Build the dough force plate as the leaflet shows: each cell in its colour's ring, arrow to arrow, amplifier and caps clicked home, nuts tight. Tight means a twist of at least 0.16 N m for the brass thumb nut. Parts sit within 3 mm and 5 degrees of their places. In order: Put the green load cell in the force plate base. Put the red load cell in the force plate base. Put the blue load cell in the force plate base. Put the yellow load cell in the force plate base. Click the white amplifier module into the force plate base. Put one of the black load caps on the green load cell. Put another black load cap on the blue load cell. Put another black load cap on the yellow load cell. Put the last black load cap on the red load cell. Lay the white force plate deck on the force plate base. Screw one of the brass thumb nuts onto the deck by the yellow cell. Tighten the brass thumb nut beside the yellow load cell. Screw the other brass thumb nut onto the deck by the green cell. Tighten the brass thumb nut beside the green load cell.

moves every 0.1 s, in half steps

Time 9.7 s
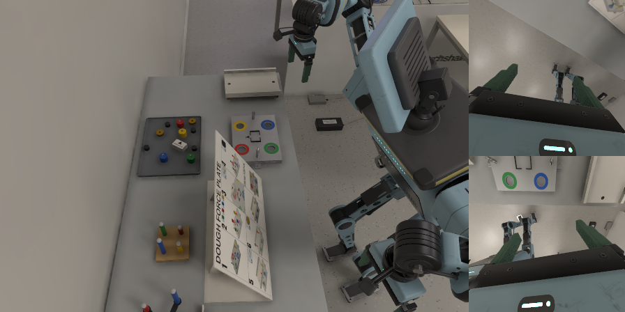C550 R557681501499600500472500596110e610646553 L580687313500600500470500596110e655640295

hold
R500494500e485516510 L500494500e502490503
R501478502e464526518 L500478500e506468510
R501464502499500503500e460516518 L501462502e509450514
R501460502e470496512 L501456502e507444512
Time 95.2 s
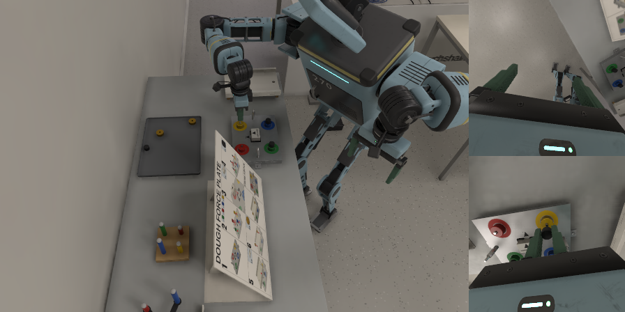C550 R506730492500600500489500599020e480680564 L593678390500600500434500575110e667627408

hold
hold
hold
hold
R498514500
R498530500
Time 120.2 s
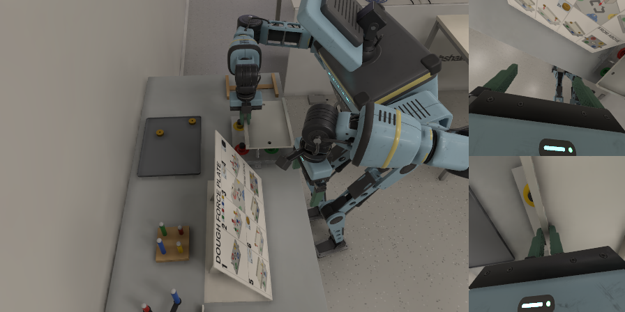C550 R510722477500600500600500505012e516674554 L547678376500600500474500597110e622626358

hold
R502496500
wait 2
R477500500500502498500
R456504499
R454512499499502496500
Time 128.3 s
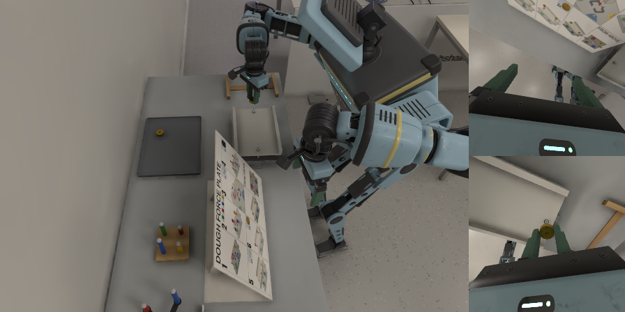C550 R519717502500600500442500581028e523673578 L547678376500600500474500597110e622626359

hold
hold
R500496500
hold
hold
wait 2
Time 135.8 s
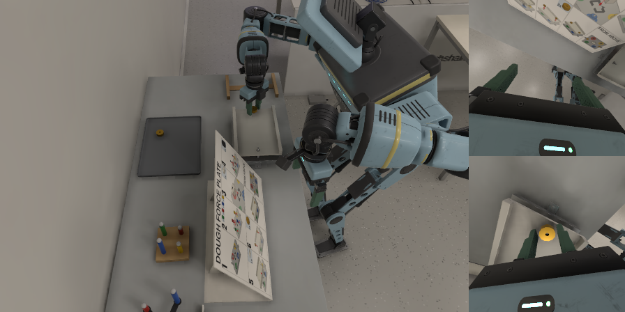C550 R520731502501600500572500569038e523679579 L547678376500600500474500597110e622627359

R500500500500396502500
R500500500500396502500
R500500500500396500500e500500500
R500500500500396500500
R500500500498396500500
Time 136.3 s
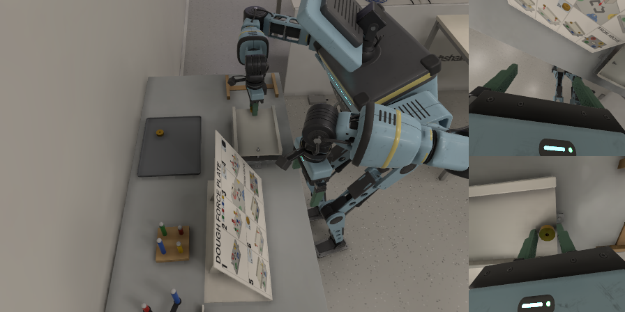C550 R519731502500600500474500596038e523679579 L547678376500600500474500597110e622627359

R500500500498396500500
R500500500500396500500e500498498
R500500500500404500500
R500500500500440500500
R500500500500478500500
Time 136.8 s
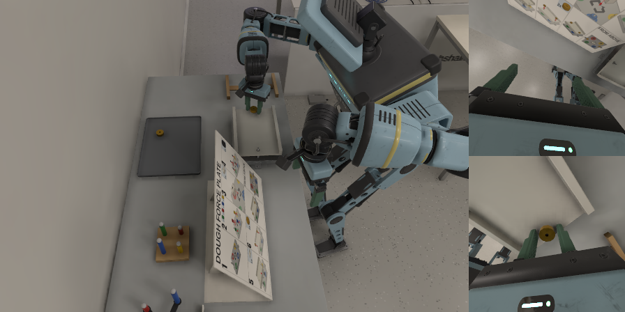C550 R520731502500600500411500547038e523679579 L547678376500600500474500597110e622626358

R500500500
R500500500500500500462
hold
hold
hold
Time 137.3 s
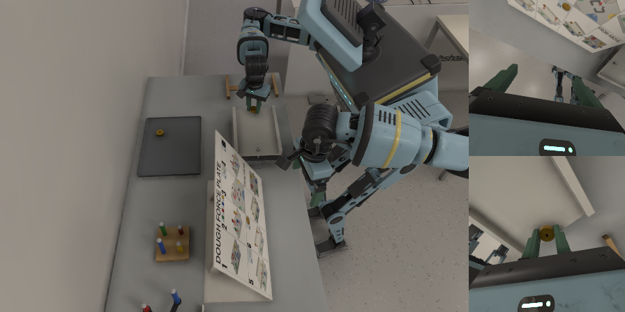C550 R520731502500600500410500543027e523679579 L547678376500600500474500597110e622626358

hold
hold
R500500500500544500500
R500500500500588500500e500496500
R500500500502604500500
R500500500502604500500
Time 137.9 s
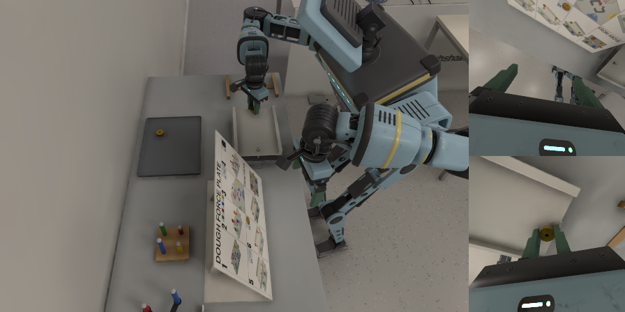C550 R519731502500600500451500587027e523679579 L547678376500600500474500597110e622627358

R500500500500604500500e500498502
R500500500500606500500
R500500500502606500500
R500500500501604498500e500494500
R502500500501604498500
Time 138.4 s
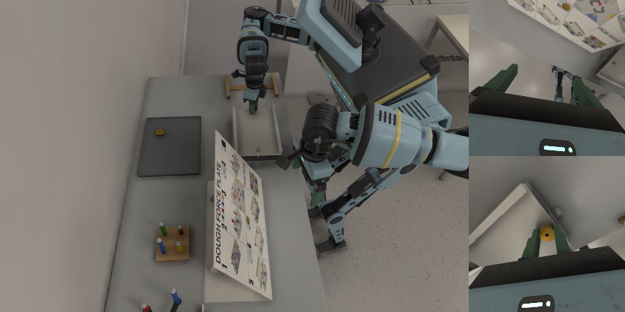C550 R519731503500600500545500589027e523678579 L547678376500600500474500597110e622627359

R501500498502604500500
R500500498502606500500
R500500498502606500500e499492496
R500500498502604500500
R500500498501604498500
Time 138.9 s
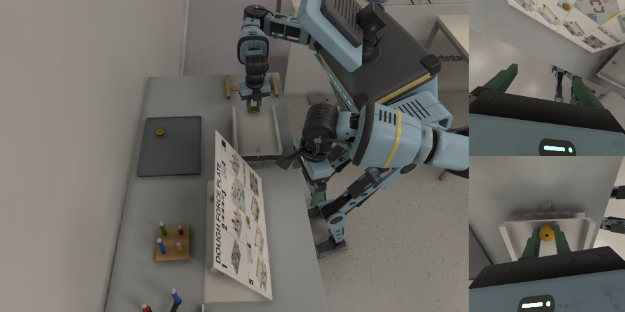C550 R520731503500600500599500512027e523677579 L547678376500600500474500597110e622627359

R500500498500606498500
R500500498500604500500e500494500
R500500498500604500500
R500500498500606498500
R500500498501604498500
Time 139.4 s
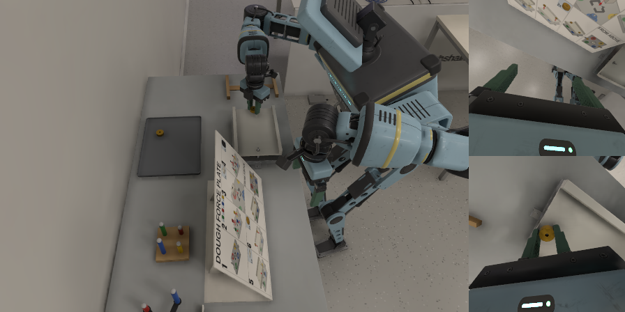C550 R520731503500600500572500430027e523677580 L547678376500600500474500597110e622627358

R500500498501604498500e499492496
R500498498500606500500
R498498499500604500500
R498498499500604500500
R498498499502604500500e499492496
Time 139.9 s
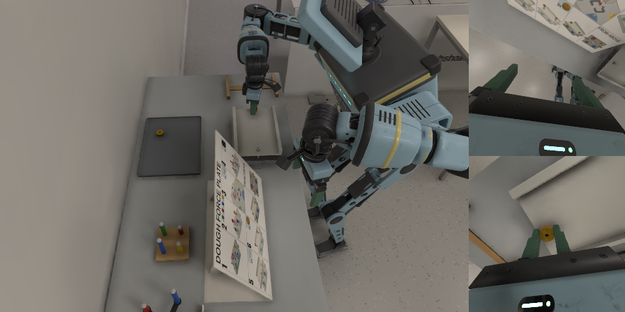C550 R520731502500600500473500404027e523676579 L547678376500600500474500597110e622627358

R498498499502604500500
R498498500502606500500
R498498500502606500500
R498498500502598500500
R500498500502560500500e499490496
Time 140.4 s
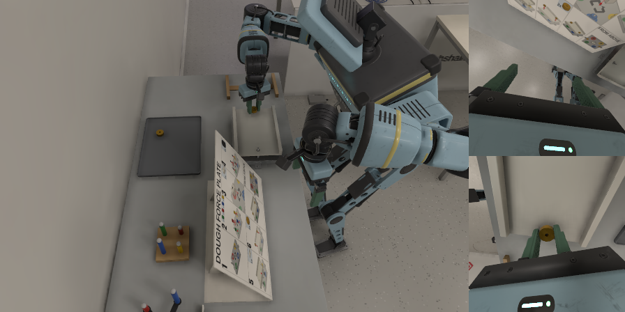C550 R520731502500600500407500464027e523676579 L547678376500600500474500597110e622627358

R500498500502522500500
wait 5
R498496500
hold
hold
R498496500500500498511
hold
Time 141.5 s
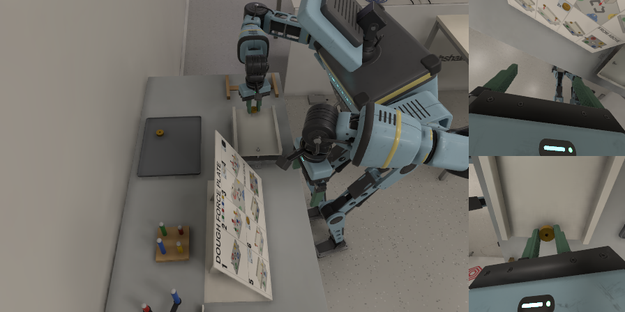C550 R519731502500600500405500468034e523675579 L547678376500600500474500597110e622627358

hold
hold
R502502500500476500500
R502502500500434500500
R500500500500406502500
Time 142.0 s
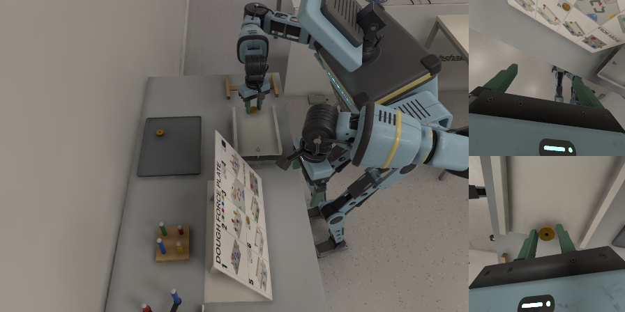C550 R520731502501600500415501447038e523675579 L547678376500600500474500597110e622627358

R498500500499398502500
R500500500498396500500e500500502
R500500500500396500500
R500498500500394500500
R500500500500396500500
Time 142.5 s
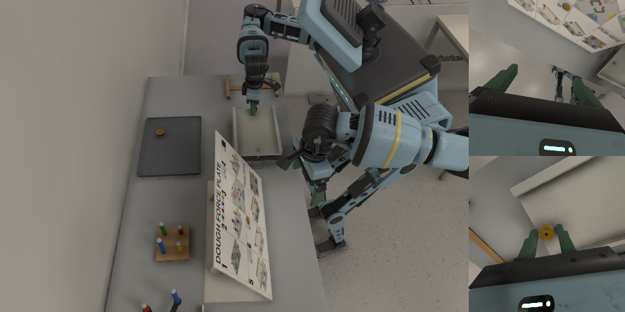C550 R519730502501600500496500400038e523676579 L547678376500600500474500597110e622627359

R500500500498396500500e501500504
R500500500498396500500
R500500500498396500500
R500500500498396500500e500502502
R500500500498396500500
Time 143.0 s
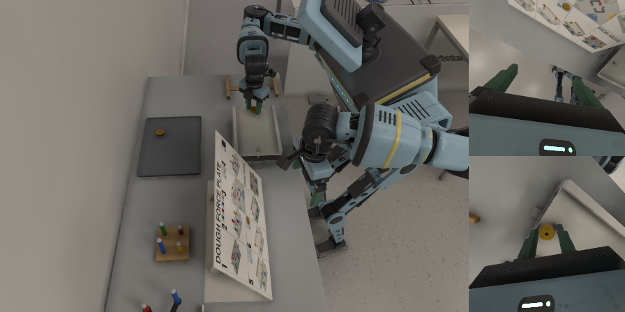C550 R519730502501600500581499441038e523677579 L547678376500600500474500597110e622627359

R500500500500396502500
R500500500500396502500e499498496
R500500500500396500500
R500500500498396500500
R500502500498396500500
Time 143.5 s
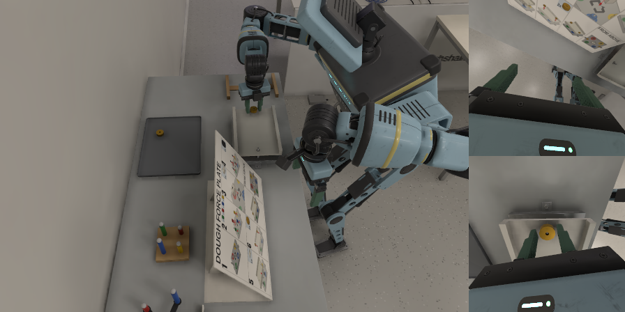C550 R519730502500600500594500535038e523678579 L547678376500600500474500597110e622627359

R500500500500396500500e500500498
R500500500500396500500
R500500500498396500500
R500500500500396500500
R500498500500396500500e500496498
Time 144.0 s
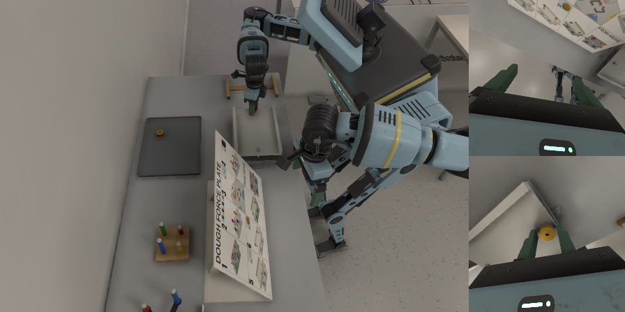C550 R519730502500600500523500597038e523679579 L547678376500600500474500597110e622627358

R500500500498396500500
R498500500498396500500
R500502500500396500500
R500500500500396500500e498500500
R500500500498396500500
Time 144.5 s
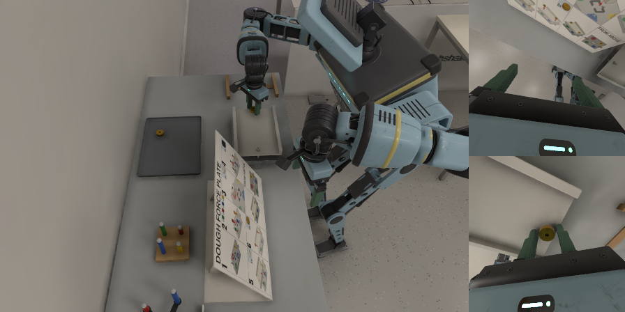C550 R519731502501600500432500574038e523679579 L547678376500600500474500597110e622627358

R500498500498420500500
R500498500500460502500
hold
hold
R500500500500500500462
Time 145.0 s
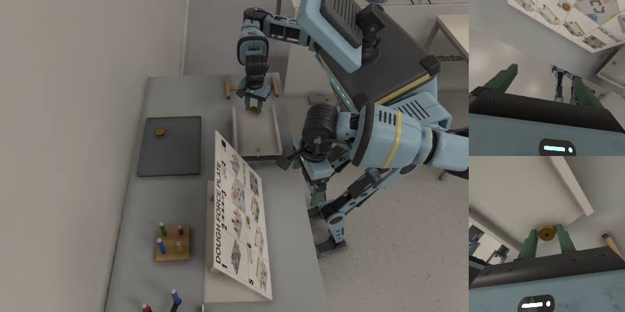C550 R519730502500600500410500544038e523680579 L547678376500600500474500597110e622627359

hold
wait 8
R498502500
hold
hold
R498502500500544500500e501496504
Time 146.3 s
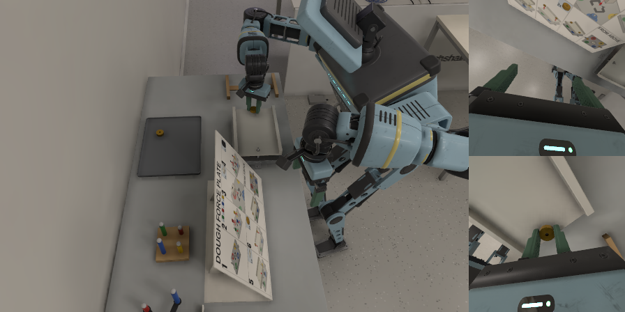C550 R519730502500600500410500544027e523680579 L547678376500600500474500597110e622627359

R498502500500588500500
R498502500501604498500
R498502500501606498500e500496500
R500502500500606500500
R500502500500606500500
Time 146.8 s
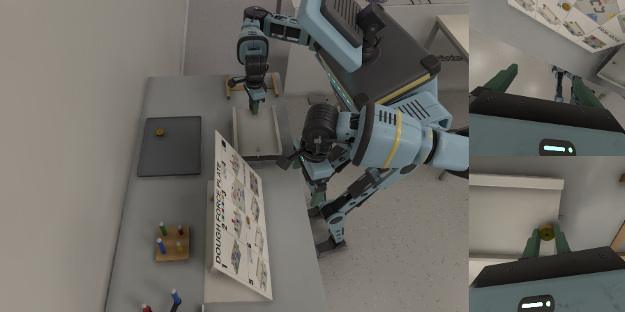C550 R519730502500600500479500598027e523679579 L547678376500600500474500597110e622627359

R500502500502606500500
R500502500502604500500e500494500
R500502498500604500500
R500502498502604500500
R500502498501604498500
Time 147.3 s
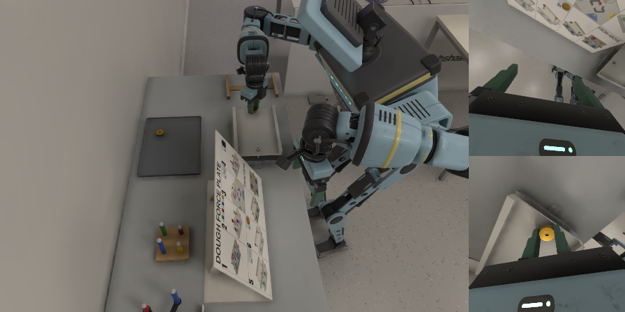C550 R519730503500600500570500572027e523678579 L547678376500600500474500597110e622627359

R500502498500604498500e500498502
R500502498500604500500
R500502498502604500500
R500502498501604498500e500494498
R498502499500604498500
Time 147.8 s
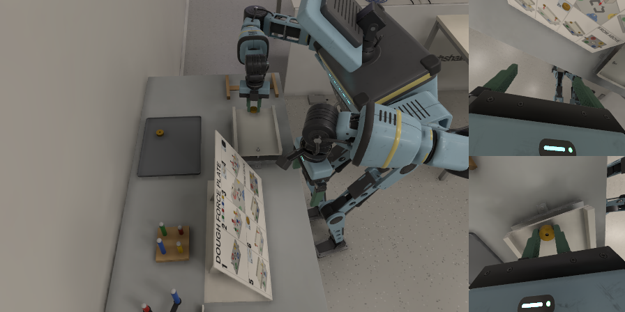C550 R520730503500600500600500492027e523678579 L547678376500600500474500597110e622627359

R497502497500604500500
R497502497502604500500
R497502497500606500500e499492496
R498502499500604500500
R498502499500604500500
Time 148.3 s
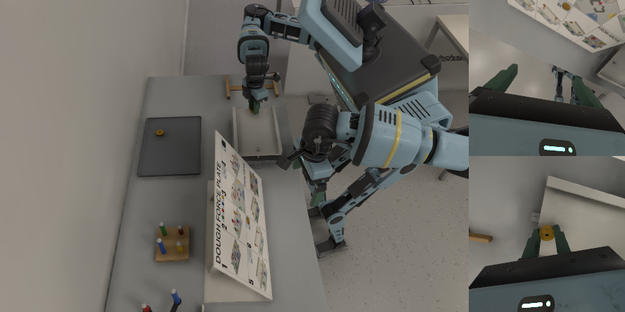C550 R520731503500600500548500413027e523676579 L547678376500600500474500597110e622627359

R496502499500606500500
R496502499502606500500
R496502499501604498500e499494496
R496502499500604500500
R496502499502606500500
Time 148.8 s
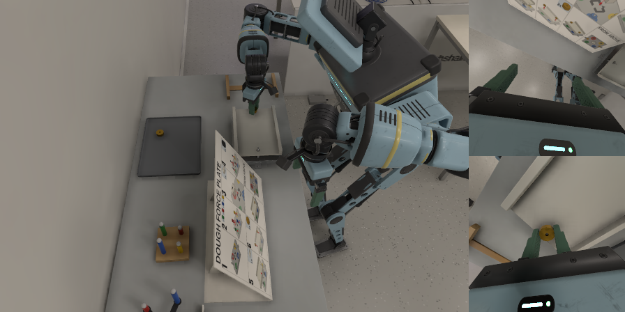C550 R520731502501600500454500411027e523676579 L547678376500600500474500597110e622627359

R496500501502604500500
R496500501502596500500e500492502
R498500500502562500500
hold
hold
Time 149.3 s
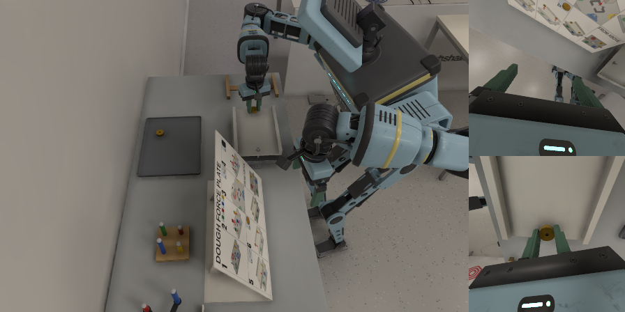C550 R520731502500600500406500467027e523675579 L547678376500600500474500597110e622627359

hold
R498500500500500500511
hold
hold
hold
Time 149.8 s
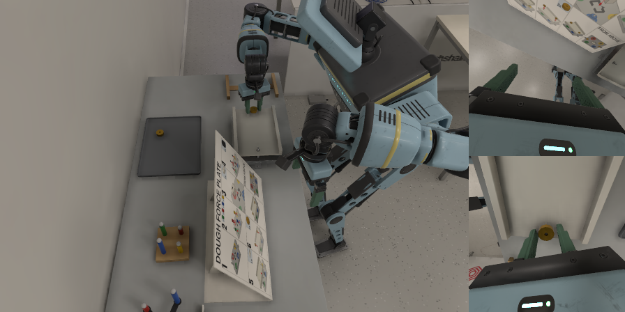C550 R519731502500600500405500468038e523675580 L547678376500600500474500597110e622627359

R500500500500476500500
R500500500500434500500
R500500500500406500500
R500500500500396500500e499498496
R500500500500396500500
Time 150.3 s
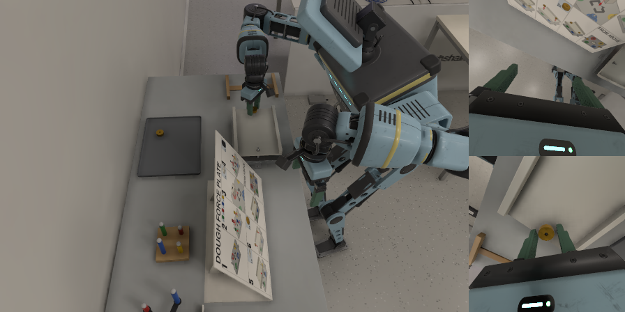C550 R519731502501600500450501414038e523676579 L547678376500600500474500597110e622627359

R500500500498396500500
R500500500498396500500
R500500502499396502500e501502504
R500500500498396500500
R500500500500396500500
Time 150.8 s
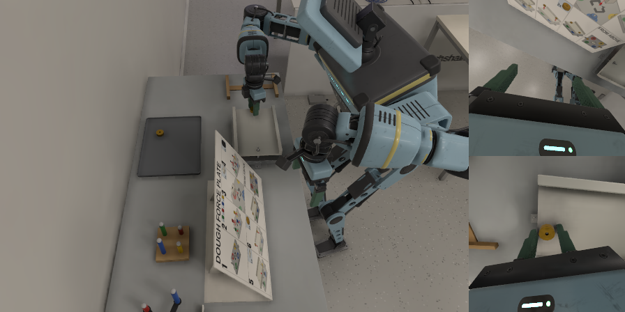C550 R519731502501600500543500410038e523677579 L547678376500600500474500597110e622627359

R500500500500396500500e500500498
R500500500498394500500
R500500500498396500500
R500502500498396500500e500500502
R500500500498396500500
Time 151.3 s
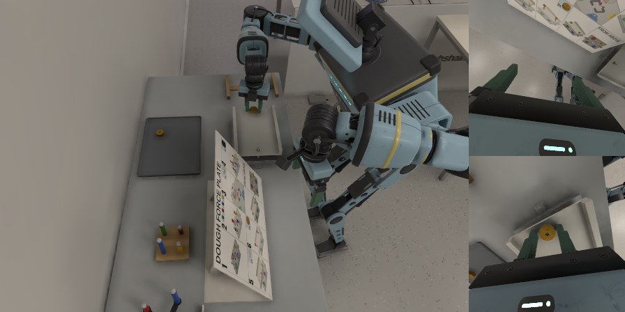C550 R519731502501600500599499486038e523678579 L547678376500600500474500597110e622627359

R500500500498396500500
R500500500500396500500
R498500500500396502500e499496496
R500500500498396500500
R500500500498396500500
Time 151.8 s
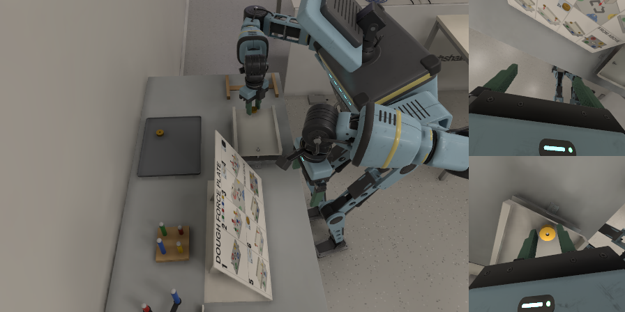C550 R519731502501600500566500575038e523678579 L547678376500600500474500597110e622627359

R500500500500396500500
R500500500500396500500
R500500500498396500500e500500502
R500500500498396500500
R500500500500394500500
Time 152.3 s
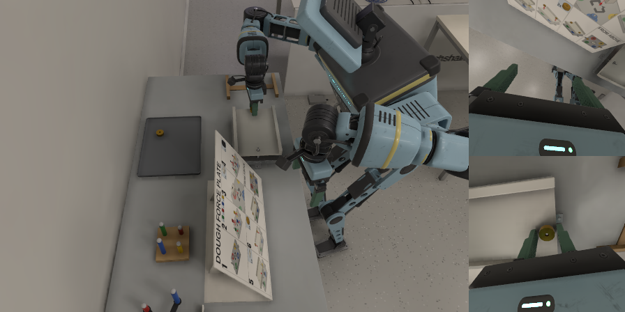C550 R519731502501600500485500599038e523679579 L547678376500600500474500597110e622627359

R500500500500394500500e500498498
R500500500498396500500
R500500500498396500500
R500502500500420502500
R500500500500460502500
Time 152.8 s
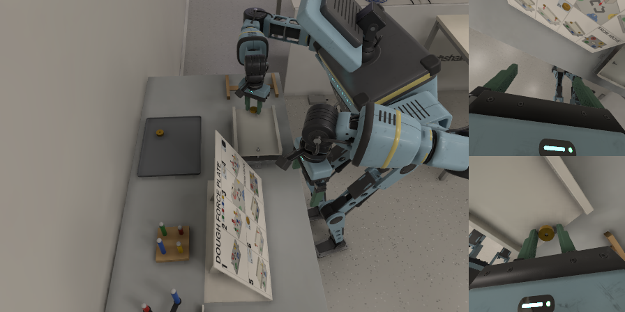C550 R519731502500600500411500545038e523680579 L547678376500600500474500597110e622627359

R500498500500490500500
R500500500
R500500500500502500462
hold
R500500500500500500500
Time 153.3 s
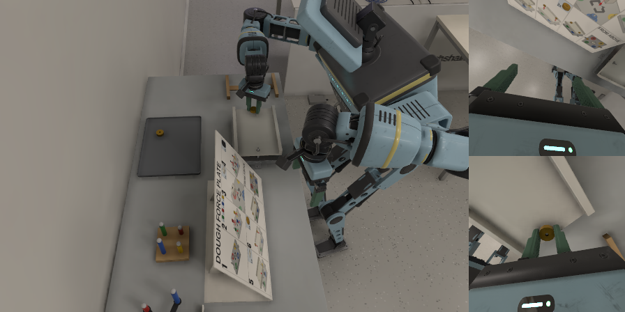C550 R520731502500600500410500544028e523680579 L547678376500600500474500597110e622627359

hold
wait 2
R498500500500544500500e500492502
R498500500500588500500
R498500500502604500500
R498500500502604500500
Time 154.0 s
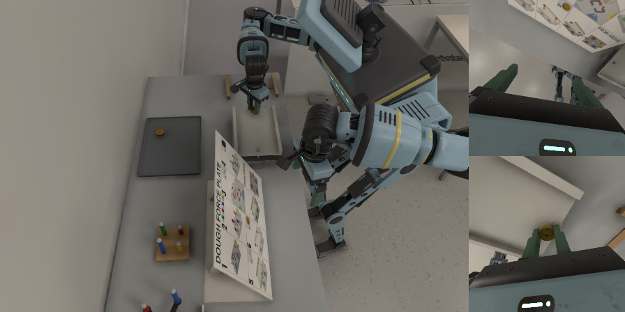C550 R519731502500600500436500577027e523679579 L547678376500600500474500597110e622627359

R498500500500604500500e500496502
R500500500500604500500
R500500500502604500500
R500500500502604500500e500494498
R500500498501604498500
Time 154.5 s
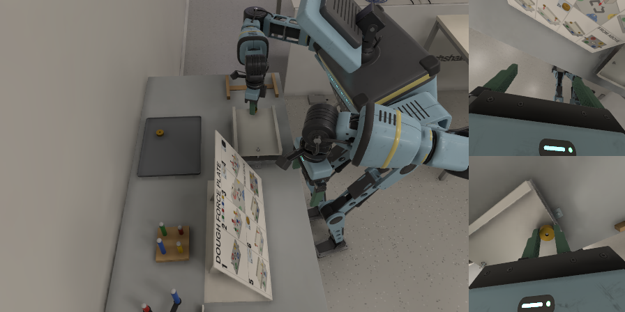C550 R519731503500600500536500593027e523679579 L547678376500600500474500597110e622627359

R500500498501606498500
R500500498502606500500
R500500498502604500500e500492498
R500500498502604500500
R498500499502604500500
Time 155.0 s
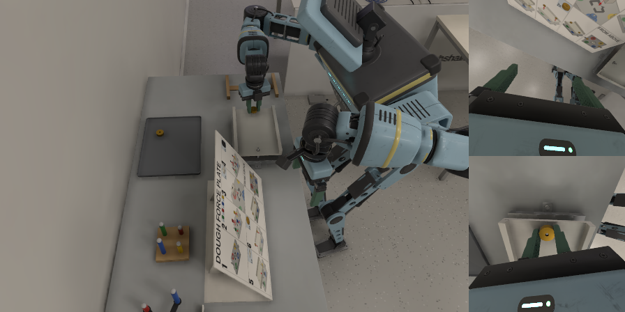C550 R520731503500600500598500521027e523678579 L547678376500600500474500597110e622627359

R498500499500604498500
R498498499500604500500e500494500
R498498499502604500500
R498498499500604498500
R498498499500606500500
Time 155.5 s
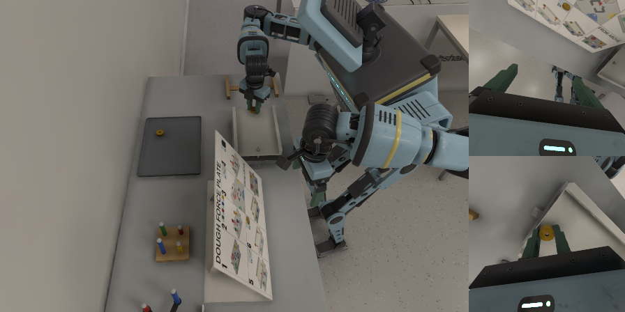C550 R520731503500600500572500431027e523678579 L547678376500600500474500597110e622627358

R498498499502606500500e499490496
R498498499500604500500
R498498499500604500500
R498498499502604500500
R498498499502604500500e499492496
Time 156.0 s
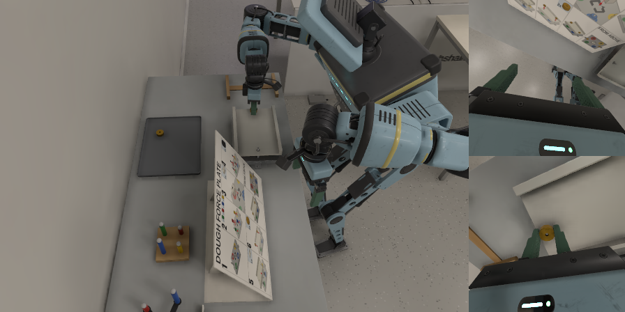C550 R520731502500600500482500402027e523677579 L547678376500600500474500597110e622627358

R498498499502604500500
R498498499502606500500
R498498500502604500500
R498498500501596498500e500492498
R498498500501562498500
